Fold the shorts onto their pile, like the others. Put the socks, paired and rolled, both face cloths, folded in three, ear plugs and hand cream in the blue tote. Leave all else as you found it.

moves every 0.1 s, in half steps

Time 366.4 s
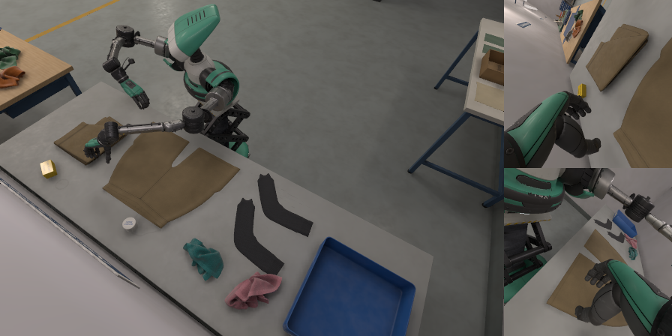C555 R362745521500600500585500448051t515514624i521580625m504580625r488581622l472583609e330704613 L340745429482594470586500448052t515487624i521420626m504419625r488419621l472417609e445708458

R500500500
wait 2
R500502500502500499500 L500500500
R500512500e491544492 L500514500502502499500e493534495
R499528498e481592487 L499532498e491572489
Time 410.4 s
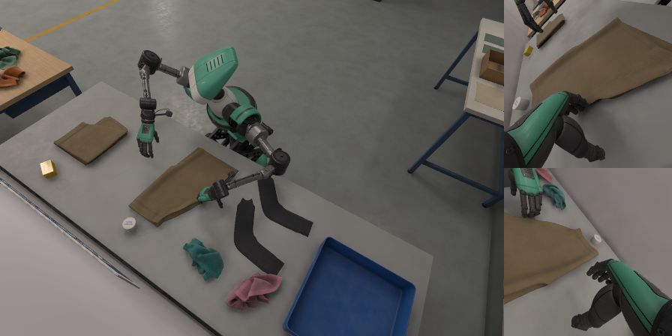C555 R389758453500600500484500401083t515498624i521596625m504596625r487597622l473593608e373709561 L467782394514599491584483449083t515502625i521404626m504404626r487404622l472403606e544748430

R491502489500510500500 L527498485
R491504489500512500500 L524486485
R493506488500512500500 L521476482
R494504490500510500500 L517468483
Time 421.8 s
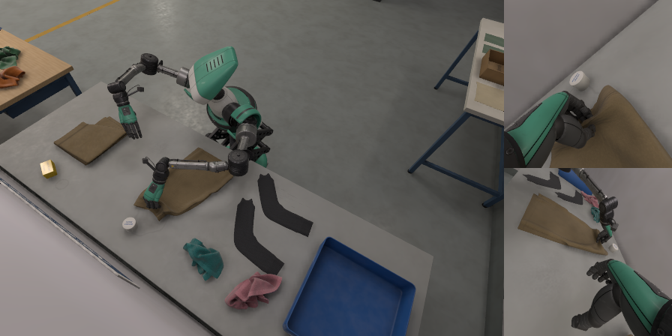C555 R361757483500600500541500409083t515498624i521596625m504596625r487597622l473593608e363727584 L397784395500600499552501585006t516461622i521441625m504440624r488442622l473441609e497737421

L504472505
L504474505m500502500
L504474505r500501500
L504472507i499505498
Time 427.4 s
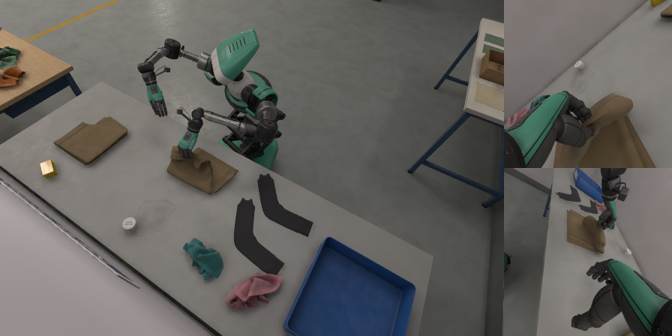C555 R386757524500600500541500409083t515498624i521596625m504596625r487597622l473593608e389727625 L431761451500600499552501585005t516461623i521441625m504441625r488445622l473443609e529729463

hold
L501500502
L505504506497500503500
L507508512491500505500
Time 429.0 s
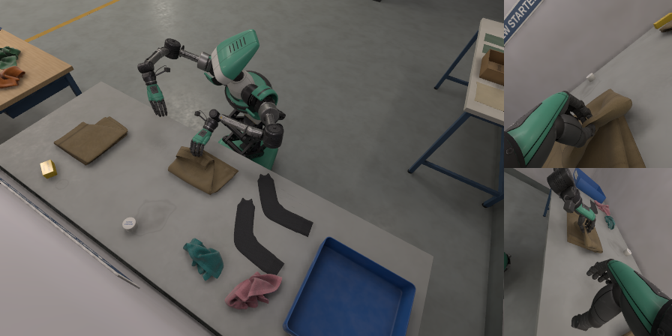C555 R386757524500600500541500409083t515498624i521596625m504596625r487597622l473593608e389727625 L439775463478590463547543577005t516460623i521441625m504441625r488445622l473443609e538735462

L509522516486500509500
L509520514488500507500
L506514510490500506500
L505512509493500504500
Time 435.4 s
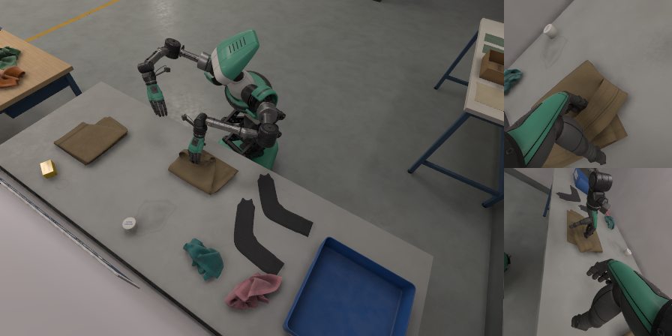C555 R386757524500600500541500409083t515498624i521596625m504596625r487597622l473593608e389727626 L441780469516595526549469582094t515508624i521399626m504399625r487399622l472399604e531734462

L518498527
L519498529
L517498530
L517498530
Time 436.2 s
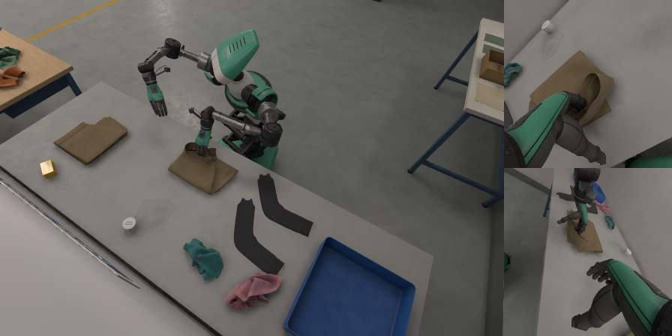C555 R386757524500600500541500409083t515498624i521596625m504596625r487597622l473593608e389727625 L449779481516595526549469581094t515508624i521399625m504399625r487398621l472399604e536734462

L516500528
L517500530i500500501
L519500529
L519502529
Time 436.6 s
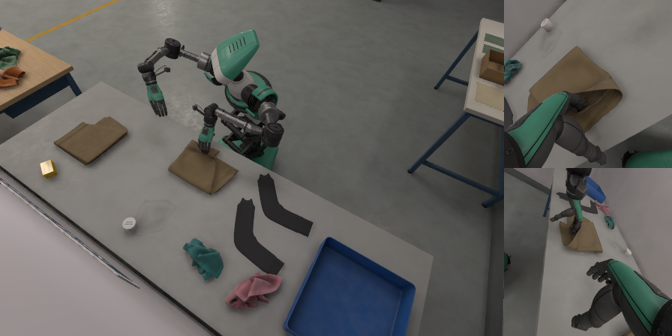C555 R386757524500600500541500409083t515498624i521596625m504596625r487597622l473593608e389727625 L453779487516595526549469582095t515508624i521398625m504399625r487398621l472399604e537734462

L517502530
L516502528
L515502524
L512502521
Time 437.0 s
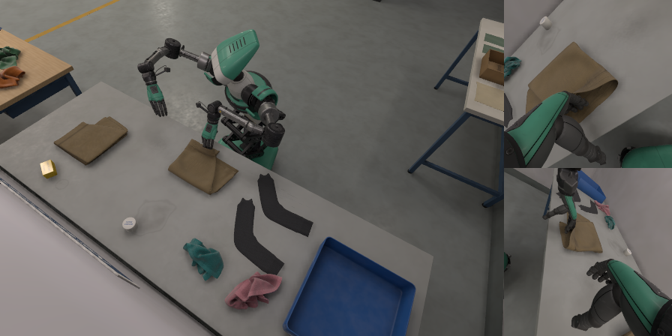C555 R386757524500600500541500409083t515498624i521596625m504596625r487597622l473593608e389727625 L456780493516595526549469582094t515508624i521399626m504399625r487398621l472399604e538734462

L511498519e504492502
L511488517
L510478515
L509466511
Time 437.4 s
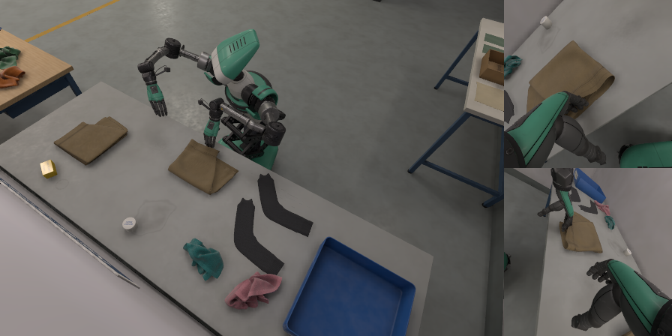C555 R386757524500600500541500409083t515498624i521596625m504596625r487597622l473593608e389726626 L459778496516595526549469582094t515508624i521399626m504399625r487398621l472399604e539732463

L508456509
L506458508
L505466506
L503480503
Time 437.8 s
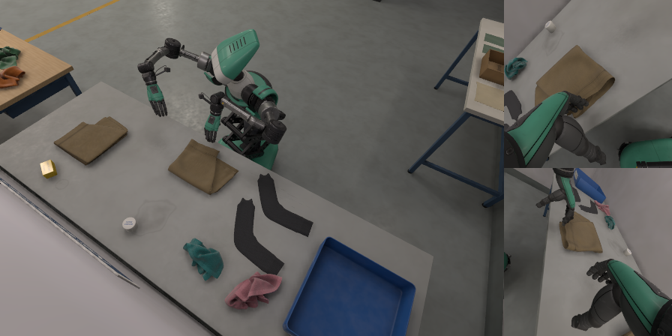C555 R386757524500600500541500409083t515498624i521596625m504596625r487597622l473593608e389726626 L460769498516595526549469582094t515508624i521399626m504399625r487398621l472399604e539729463

hold
hold
hold
R502500496500506500500r500499500 L506496495498504501500t500499500r500501500l500501500
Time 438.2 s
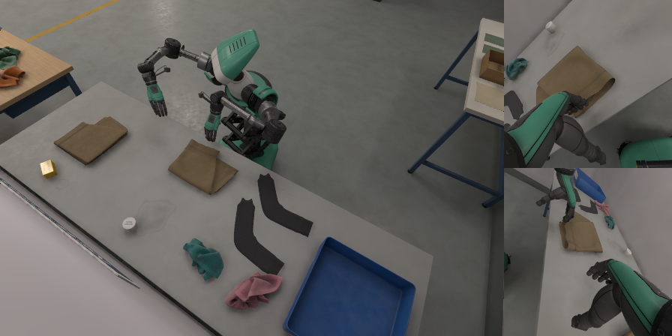C555 R386757524500600500541500409083t515498624i521596625m504596625r487597622l473593608e389726626 L460769498516595526549469581094t515508624i521399626m504399625r487398621l472399604e538729463

R504502492500512500500m500499500l499503499 L511492488500510503500t500498500i500502499m500502500r500502500
R506502485500516500500 L513488481498512504500t500496501i500501500l500501501
R506502482500520500500t500501500 L516486479497514505500t500498500
R506502482500524500500i500499500 L518484477497516505500i500501500
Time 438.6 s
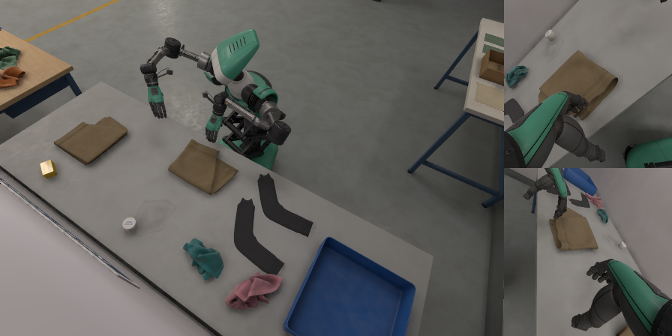C555 R387758521500600500528500404082t515498624i521596625m504595625r487596622l472596607e389725625 L463766494515596523558472576089t515504625i521400626m504401625r487400621l472400605e544731464

R506502479501526502500i499500500r500499500 L519482473497518505500m500501501r500501500l500498499
R508504478503528500500i500499500m500499500 L522482471497520505500t500497500m500503500l500501501
R508506475502530499500t500501500i500501500 L523480468495522507500t500499500i500501500m500502500r500502500l500501500
R507504474500532500500i500499500 L524480467495522507500t500496501i500502500l500503501
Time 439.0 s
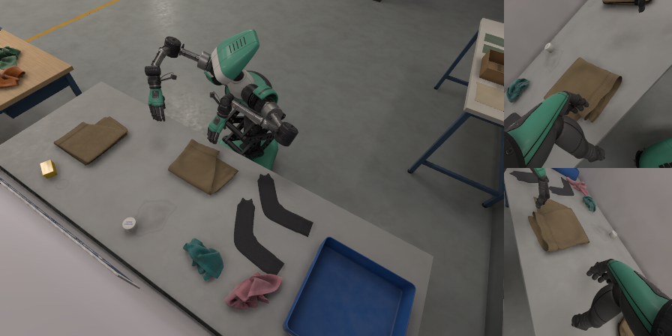C555 R389759516500600501507501400081t515499624i521595625m504595625r487595622l472596607e390723623 L467762487514597518571477567085t515503625i521402626m504403625r487402621l472401605e554735465

R507504474500534500500i500498500m500499500r500499500l500499500 L524478467495522507500t500500499m500501500r500502500l500499500
R508504472500534500500i500498500 L526476465495524507500t500496500m500502500l500501501
R508506472501534502500t500501500r500499500l500499500 L527476464495524507500t500501500i500501500r500502500l500502501
R507506471501534502500e515468471 L527478464494524508500t500501500r500501500
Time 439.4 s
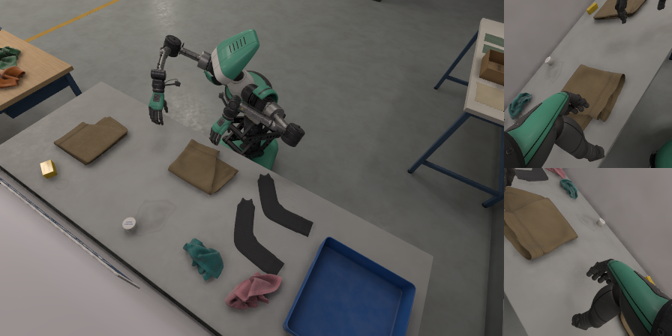C555 R390760510501600501481502402078t515500624i521594625m504594625r487594622l472595607e392718618 L473757479512599512582483554082t515501625i521404626m504405625r488404621l472403606e563739468

R507504471500536500500t500501500r500499500 L527478464494524508500t500501500i500501500r500501500l500501500
R508504472500536500500i500499500m500499500l500498501 L527476464495524507500t500495500i500501500m500501500r500501500l500501500
R508504472500534500500t500501500i500501500r500499500l500500501 L527476464495524507500t500499500i500501500r500502500l500501501
R508504472503534500500i500499500l501498501 L526480465495524507500t500497500i500502500m500502500
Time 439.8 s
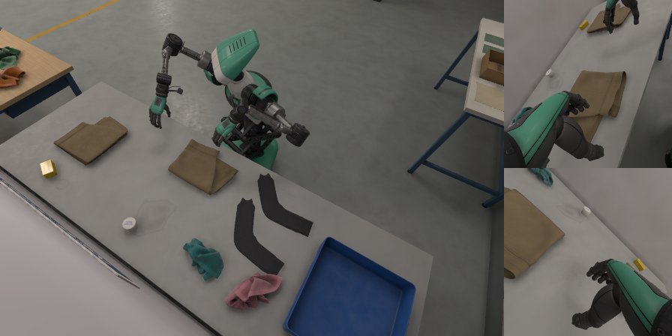C555 R392761503502600502457502410077t515501624i521594625m504593625r487593622l472594607e395712611 L478752471508599507592490538079t515499625i521406626m504405625r488405621l472404606e571743472

R507504474503532500500i501500500r500499500l500499500 L524480467495522507500t500501500i500501500l500501501
R508504475500530500500i500498500m500499500l500501500 L523480468497522505500t500497500i500501500r500501500
R508504478500528500500r500499500l499503499e523478465 L522480471497520505500t500500499i500501500m500501500r500502500l500501501
R506504479501526502500m500499500l499503499 L519482473497518505500t500497500m500501500
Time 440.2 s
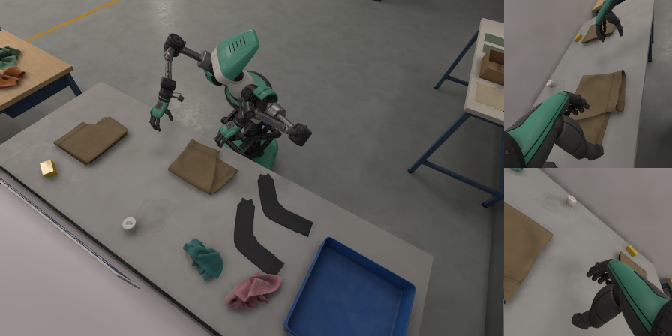C555 R393762498502600502438503422076t515502624i521592625m504592625r487592622l473593608e399708603 L483748464504600503597496524076t515497624i521407626m504407625r488407621l472406607e575746475

R505502481501524502500t500501500r500499500 L519484476497516505500t500501500i500501500m500502500l500501501
R504500483500520500500i500499500m500499500 L516486479495514504500i500501500
R504502486500518500500i500501500l500499500e506502476 L514488483497512503500t500501500i500502500r500501500l500502501
R502502490500514500500i500499500 L510492487498510501500t500496500i500501500
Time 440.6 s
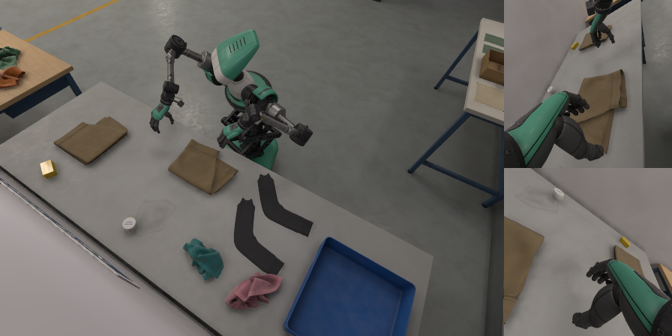C555 R394762495503600502427504432074t515502624i521592625m504592625r487592622l473591608e402706597 L486746460501600501599499513074t515498624i521409626m504409625r488408621l472408608e576746476

R504502492500510500500m500499500 L507494489498508501500t500499500i500501500l500499500
L505496496
hold
Rl499504499
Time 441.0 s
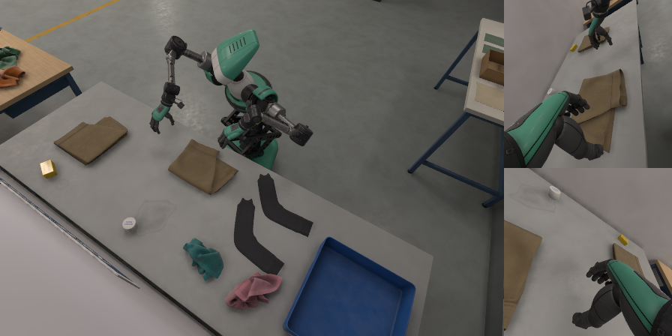C555 R394763494503600502425504434073t515502624i521591625m504591625r487592622l473589609e403706595 L487745459501600500599499511073t515497625i521409626m504409625r488408621l473408608e576746476

L500500500
hold
hold
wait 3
B502502504
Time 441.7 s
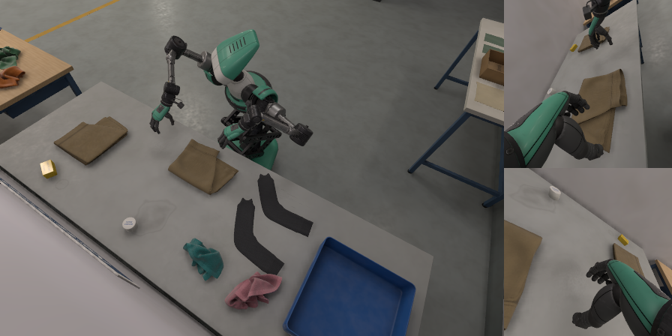C555 R394763494503600502425504434073t515502624i521591625m504591625r487592622l472592608e403706595 L487745458501600500599499511073t515497625i521409626m504409625r488408621l473408608e576746476

B507508516
R502500499 B515517532
L504504492501500502500 B522526546
B527532555
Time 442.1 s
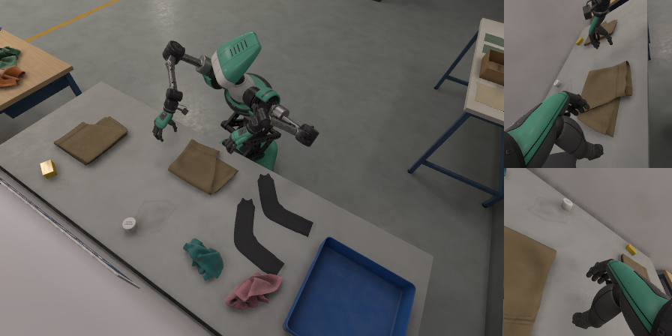C555 R403762476503600502431503428073t515502624i521591625m504591625r487592622l472592608e403706577 L499745448501600500598499519073t515497625i521409626m504409625r488408621l473408608e586747473

B529534560
B528532559
B524528552
B519522540
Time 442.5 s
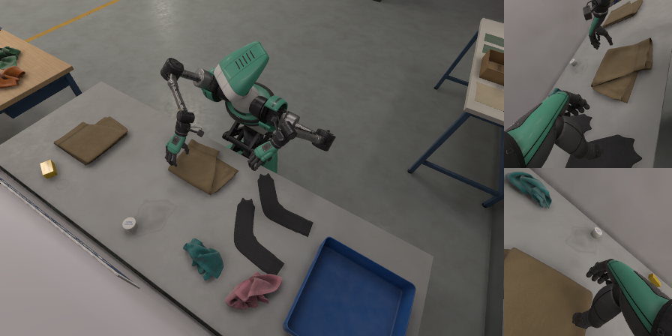C555 R426763439502600503444504417073t515502624i521591625m504591625r487592622l472592608e408706540 L525745428500600501593500536073t515497625i521409626m504409625r488408621l473408608e607747469

B512514525
L497496505
hold
hold
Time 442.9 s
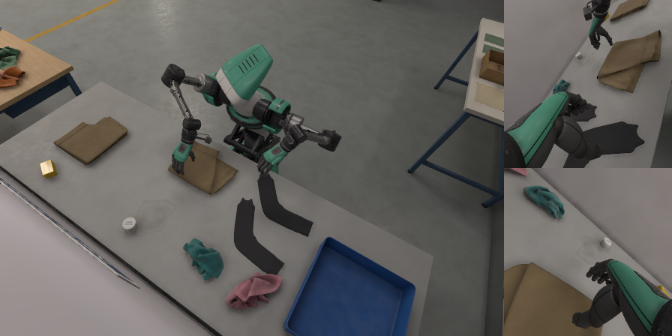C555 R433763431502600503448504415073t515502624i521591625m504591625r487592622l472592608e411706531 L532745425500600500592500540073t515497625i521409626m504409625r488408621l473408608e612747468

hold
hold
hold
hold
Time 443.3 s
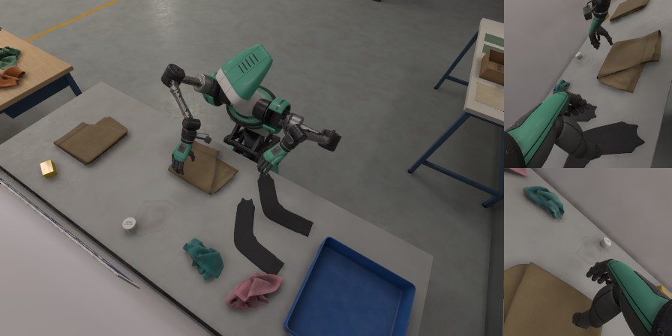C555 R433763431502600503448504415073t515502624i521591625m504591625r487592622l472592608e411706531 L532745425500600500592500540073t515497625i521409626m504409625r488408621l473408608e612747468

R501508502
R503522497
R506532495502500499500
R506534492
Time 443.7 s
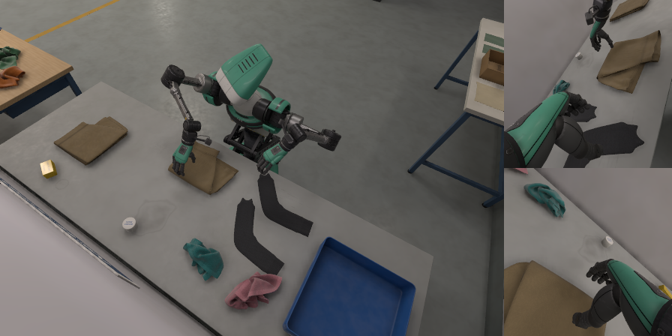C555 R434767431502600503448504415073t515502624i521591625m504591625r487592622l472592608e411708529 L532745425500600500592500540073t515497625i521409626m504409625r488408621l473408608e612747468

R505536493
R505538496
R505536496502498499500
R503534497e501508492
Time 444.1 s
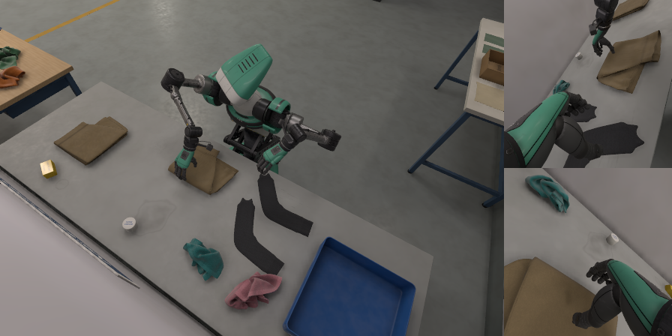C555 R435775430503600504449505414073t515502624i521591625m504591625r487592622l472592608e410711527 L532745425500600500592500540073t515497625i521409626m504409625r488408621l473408608e612747468

R502530499500500500500e503502495
R501526502
R501526502
R500526500
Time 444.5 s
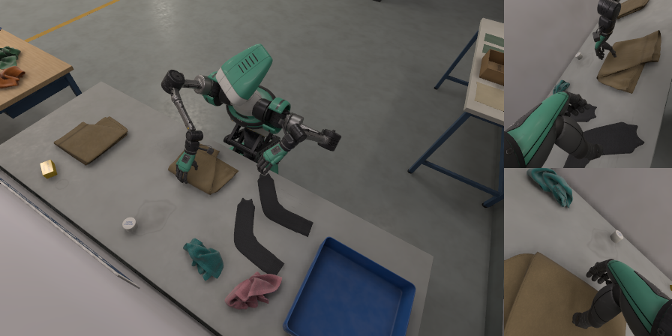C555 R435781430503600504449505414073t515502624i521591625m504591625r487592622l472592608e411712525 L532745425500600500592500540073t515497625i521409626m504409625r488408621l473408608e612747468

R499524498
R497520500
R498516501
R501510502
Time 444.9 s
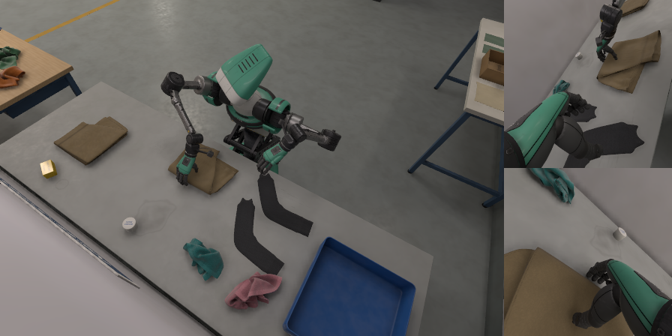C555 R435786430503600504449505414073t515503624i521591625m504591625r487592622l472592608e410714524 L532745425500600500592500540073t515497625i521409626m504409625r488408621l473408608e612747468

R501504502
R500502500
R500500500
hold
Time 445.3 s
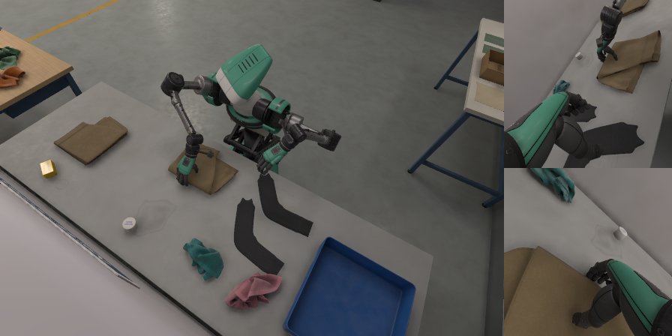C555 R435787430503600504449505414073t515503624i521591625m504591625r487592622l472592608e410714524 L532745425500600500592500540073t515497625i521409626m504409625r488408621l473408608e612747468

hold
hold
Rt500501500
R502500499
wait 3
Rt500502500r500495500l500497501
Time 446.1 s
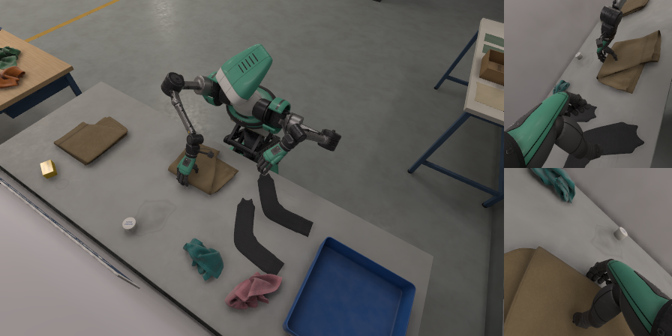C555 R435787430503600504449505414073t515503624i521591625m504591625r487592622l472592608e410714524 L532745425500600500592500540073t515497625i521409626m504409625r488408621l473408608e612747468

Rt501507500i500497500m500498500r500494500l500495501
Rt500502500i500498500r500499500l500499500
Rt500505500i500497500r500497500l500499500
Rt500511500i500495500m500496500r500496500l500499499
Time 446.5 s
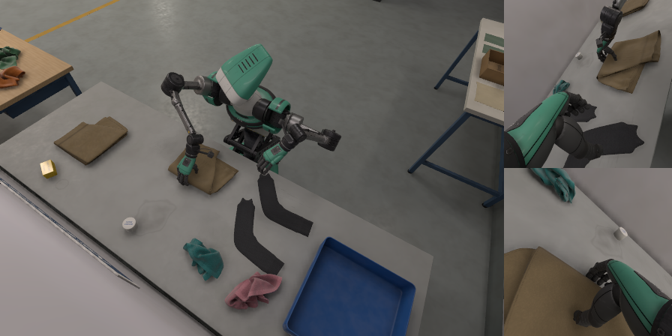C555 R435787430503600504449505414066t515507624i521588625m504589625r487586622l473585610e410714524 L532745425500600500592500540073t515497625i521409626m504409625r488408621l473408608e612747468

Rt500501500i500499500m500499500r500498500l499502499
Rt500507500i500496500m500497500r500496500l499500499
Rt500496500i500499500r500502500l499505499
Rt501500500m500499500r500498500l499503498
Rt500507500i500497500m500498500r500497500l499500498
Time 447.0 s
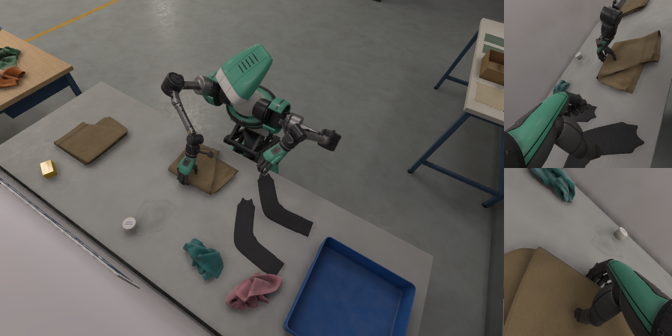C555 R435787430503600504449505414060t515510624i521584625m504586625r487584622l473585610e410714524 L532745425500600500592500540073t515497625i521409626m504409625r488408621l473408608e612747468

Rt501515499i500494500m500497500
R501498502t501516499i500493500m500496500r500497500l500498500
Rt501517497i500491499m500494499r500496500l500497500
Rt500509498m500494499r500494500l500494500
